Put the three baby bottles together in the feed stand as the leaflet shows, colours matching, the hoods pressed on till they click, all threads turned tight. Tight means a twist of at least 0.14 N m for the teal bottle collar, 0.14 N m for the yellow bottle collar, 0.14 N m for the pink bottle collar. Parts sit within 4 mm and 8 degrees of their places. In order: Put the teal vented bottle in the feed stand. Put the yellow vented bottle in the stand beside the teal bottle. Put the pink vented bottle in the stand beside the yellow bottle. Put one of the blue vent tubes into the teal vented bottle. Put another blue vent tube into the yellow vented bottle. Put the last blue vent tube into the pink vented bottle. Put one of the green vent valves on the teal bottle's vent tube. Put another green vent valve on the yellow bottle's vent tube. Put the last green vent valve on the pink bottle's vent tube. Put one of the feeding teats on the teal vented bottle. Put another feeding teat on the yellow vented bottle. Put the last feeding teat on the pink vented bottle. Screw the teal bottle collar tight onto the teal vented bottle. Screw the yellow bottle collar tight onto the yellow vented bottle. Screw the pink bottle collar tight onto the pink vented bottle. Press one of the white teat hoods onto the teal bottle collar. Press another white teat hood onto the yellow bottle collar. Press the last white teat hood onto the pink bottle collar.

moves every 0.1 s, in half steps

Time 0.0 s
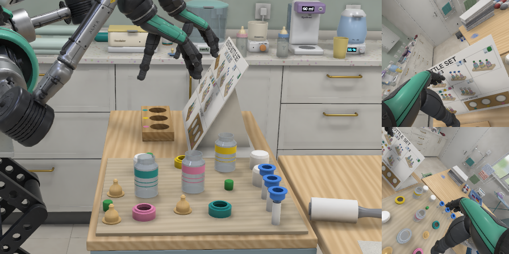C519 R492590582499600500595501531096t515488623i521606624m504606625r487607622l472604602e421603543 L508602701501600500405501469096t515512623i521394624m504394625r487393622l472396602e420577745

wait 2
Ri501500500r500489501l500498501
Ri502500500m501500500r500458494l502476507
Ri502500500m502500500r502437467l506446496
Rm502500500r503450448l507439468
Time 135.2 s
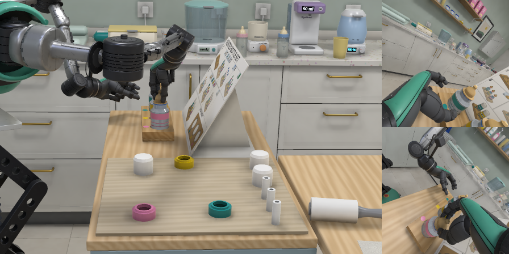C519 R482637701501600501456499590024t515526624i524565626m506565625r490542556l478542551e465586603 L461644742593536508509501400066t515494624i524413626m506413625r490460566l478461560e389570760

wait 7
Rt500505499i500497499m500498499
Rt501500500i500499500m500499500
R498498499t500499500i500501500m500501500
Rt500499500i500502500m500502500
Rt500498500i500503500m500503500
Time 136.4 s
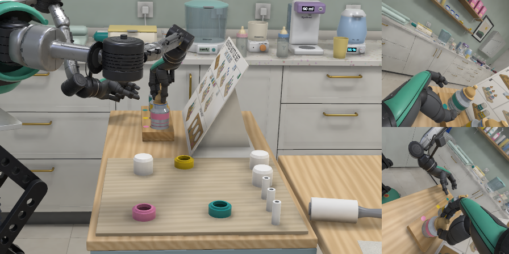C519 R482636701501600501456499590027t515524625i524566626m506566625r490542556l478542551e465586602 L461644742593536508509501400066t515494624i524413626m506413625r490460566l478461560e389570760

R500500500t500497500i500503500m500503500
R500496500t500498500i500503500m500503500r500499502l500499501
R500476500t500494500i500508500m500507500r500499504l500498504
R499452497t500489500i500512500m500512500l501497504
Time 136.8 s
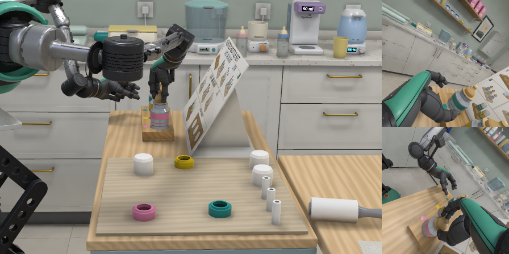C519 R482635701501600501456499590035t515521625i524571626m506571625r490541558l478541552e465586602 L461644742593536508509501400066t515494624i524413626m506413625r490460566l478461560e389570760

R505432479500504500500t500485500i500516500m500516500r500499506l501499505
R512424457498510499500t500483500i500517500m500517500
R521444427498516499500t500487500i500513500m500513500r500500504l500500503
R528472405500522500500r500500502
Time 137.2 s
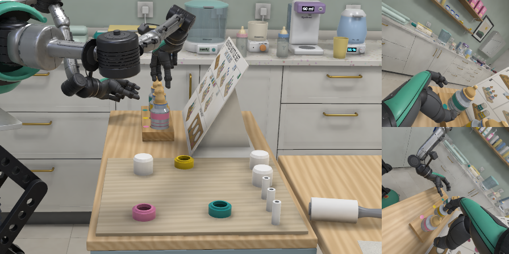C519 R485621693502600501461500592074t515503625i524591626m506591626r490540564l479540557e462582595 L461644742593536508509500400066t515494624i524413626m506413625r490460566l478461560e389570760

R531498393499524502500r500500502l500500502
R532512392499524502500
R531522393499524502500
R530524395500524500500
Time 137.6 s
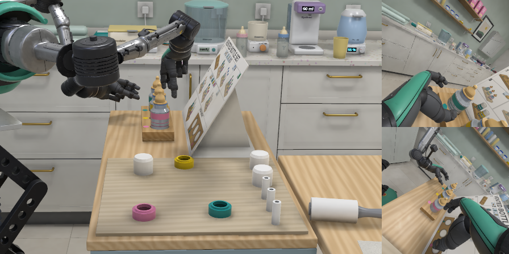C519 R491623670501600501478500598079t515499625i524594626m506593626r490540566l478540559e451583579 L461644742593536508509501400066t515494624i524413626m506413625r490460566l478461560e389570760

R529524396500524500500
R530524395499524502500l501499501
R531526393499522502500e450504459
R530526395499522502500e451508465
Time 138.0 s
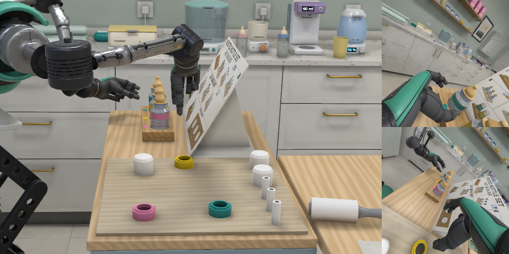C519 R498628648501600501495499600079t515499625i524594626m506593626r490540566l479539560e439582569 L460644742593536508509501400066t515494624i524413626m506413625r490460566l478461560e389570760

R532526396498524499500e454506469
R532522396498524499500e457502474
R530524395500524500500
R530526395499524502500
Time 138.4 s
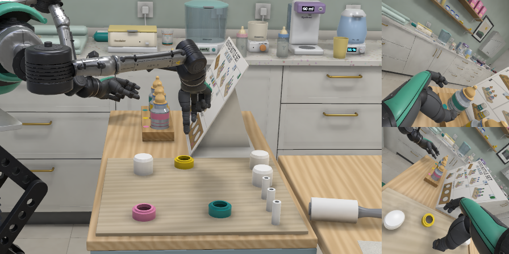C519 R504633626501600501513499599079t515499625i524594626m506593626r490540566l479539560e430583563 L461644742593536509509501400066t515494624i524413626m506413625r490460566l478461560e389570760

R530526395499524502500
R530526395499524502500
R530524395500524500500
R532524396498524499500
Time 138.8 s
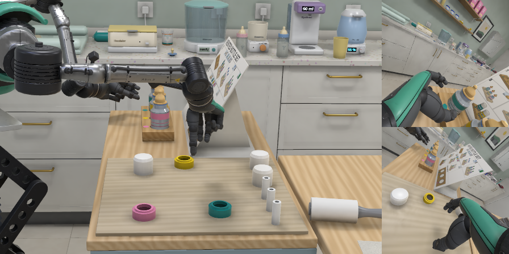C519 R510639604500600501530499595079t515499625i524594626m506593626r490540566l479539560e426583561 L461644742593536508509501400066t515494624i524413626m506413625r490460566l478461560e389570760

R530526395498524499500
R530526395500524500500
R532528396500524500500
R530532402500522500500
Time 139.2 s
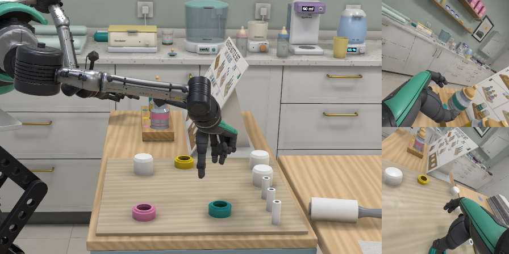C519 R517644582500600501546499589079t515499625i524594626m506593626r490540566l479539560e427584562 L460644742593536508509501400066t515494624i524413626m506413625r490460566l478461560e389570760

R526536416497518501500
R519534436497514501500
R511530462498510499500
R504524483
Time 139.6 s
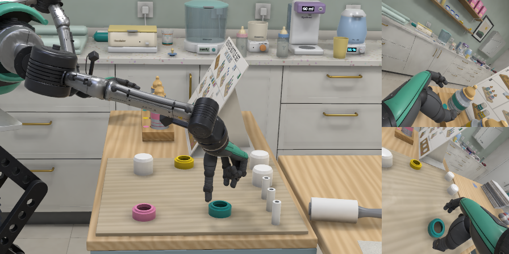C519 R521651568500600500555500583079t515499625i524594626m506593626r490540566l479539560e432585564 L461644742593536508509501400066t515494624i524413626m506413625r490460566l478461560e389570760

R501516496
R499508502
R501504503
hold
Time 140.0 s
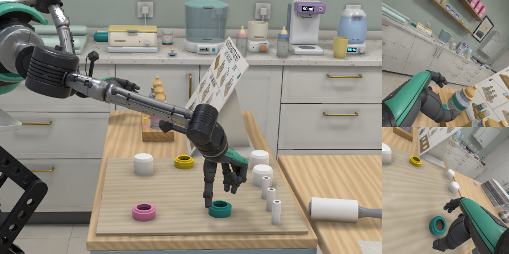C519 R521654567500600500556500583079t515499625i524594626m506593626r490540566l479539560e432585564 L461644742593536509509501400066t515494624i524413626m506413625r490460566l478461560e389570760

R500500500
hold
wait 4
R501498503
hold
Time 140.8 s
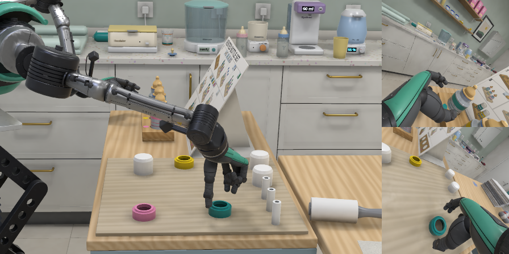C519 R521654568500600500556500583079t515499625i524594626m506593626r490540566l479539560e432585564 L461644742593536508509501400066t515494624i524413626m506413625r490460566l478461560e389570760

hold
hold
R501514498t500504500i500497500m500495500 L516504498e501514503
R501526498t500510500i500491500m500489500e509510504 L531510497e500530507
R503532499t500511500i500490500m500488500 L542514499e505536503
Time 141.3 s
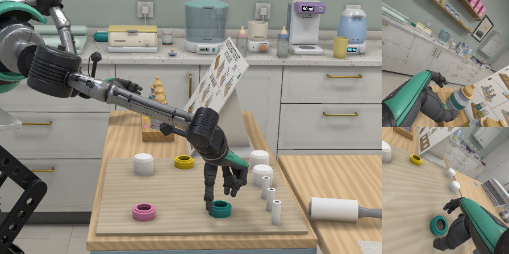C519 R521656568500600500556500583071t515503625i524590626m506588626r490540566l479539560e434585565 L464645742593536509509501400066t515494624i524413626m506413625r490460566l478461560e389573760

R502530501t500510500i500491500m500488500e510510507 L542518499e510524492
R500520500t500510500i500490500m500489500 L542514502e512516486
R500508500500500500500t500510500i500490500m500494500 L539508503
Rt500499499i500500499m500499499 L530516501
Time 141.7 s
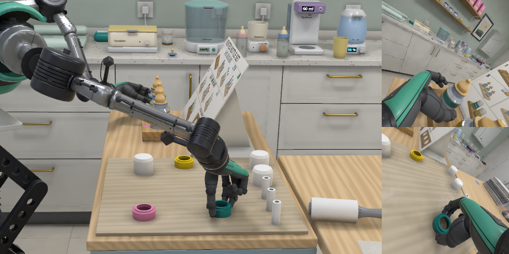C519 R522661568500600500556500583048t515514625i524577626m506577626r490540566l479539560e435587566 L473649742593536509509501400066t515494624i524413626m506413625r490460566l478461560e392578758

Rt500506499i499500499m500495498r500500499l500501498 L526510501
Rt501515498i499496499m500491497r500500497l500500497 L518506502
Rt501520497i499492499m500490497 L511504502
Rm500490497r500500497l501500497 L504500501
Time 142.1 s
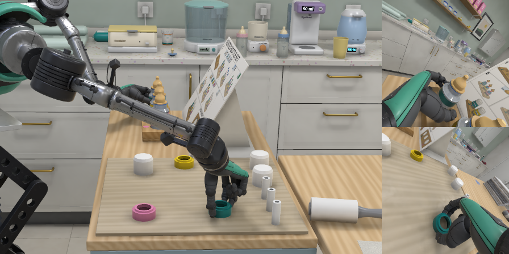C519 R522661568500600500556500583046t516516624i523577625m506576625r490540563l479539557e435587566 L477650742593536509509501400066t515494624i524413626m506413625r490460566l478461560e393580756

Rt501521496i499490499m500485497r500500497
Rl501501498
R500500500r500500497l500500498 L500500500
R499498502t501524495i499490498m499485496l500500498 Lt500497500i500502500m500503500
